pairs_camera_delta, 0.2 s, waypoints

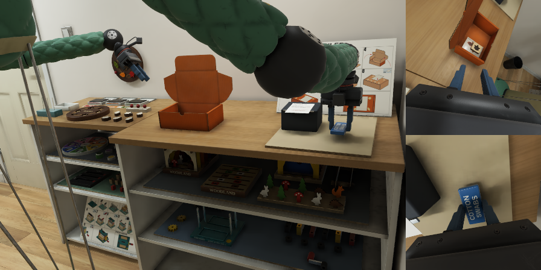R 426 -27 1029, 10 94 33, 84 10 -53, 39. L -243 -237 1371, 64 77 -4, -21 13 -97, 36. Base. Camera 400, -9 -94 -33

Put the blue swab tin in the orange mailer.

R: position x=+10 y=-25 z=-34 rotation rx=-0.1 ry=-0.6 rz=-0.2 grip=-4 | L: position x=+0 y=+0 z=+0 | base forward=+0 left=+0 turn_left=+0.0
